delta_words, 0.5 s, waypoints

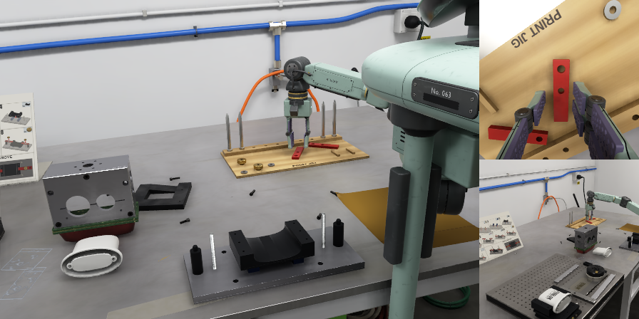R 169 462 1378, 0 100 0, -96 0 30, 37. Base. Camera 516, -2 35 94, 100 6 0

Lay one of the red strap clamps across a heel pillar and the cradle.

R left 2 down 24 away 4 tipaway 0 B500500500
